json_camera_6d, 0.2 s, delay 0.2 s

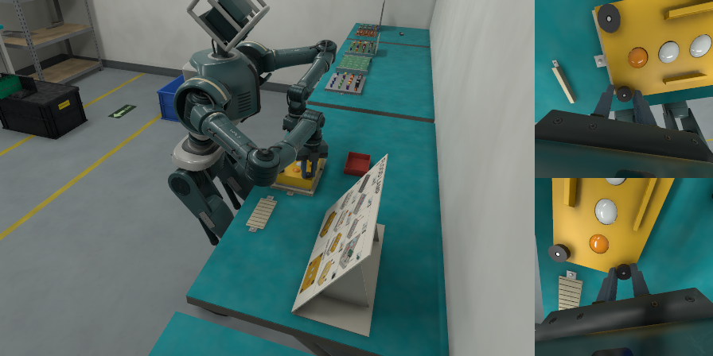R 144 -15 1337, -1 82 57, 97 -12 20, 24. L 110 -137 1511, -2 83 56, -66 41 -63, 34. Base. Camera 826, 2 -82 -57
{"right": {"position": [0.144, -0.015, 1.337], "rotation": [-0.231, -0.556, 0.798, 0.973, -0.122, 0.196], "gripper": 0.024}, "left": {"position": [0.110, -0.137, 1.511], "rotation": [0.748, 0.386, -0.540, -0.663, 0.409, -0.627], "gripper": 0.034}, "base": [0.000, 0.000, 0.000]}

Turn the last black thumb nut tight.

{"right": {"position": [0.144, -0.015, 1.337], "rotation": [-0.154, -0.564, 0.811, 0.988, -0.077, 0.133], "gripper": 0.034}, "left": {"position": [0.110, -0.137, 1.511], "rotation": [0.983, -0.083, 0.165, 0.182, 0.560, -0.808], "gripper": 0.034}, "base": [0.000, 0.000, 0.000]}
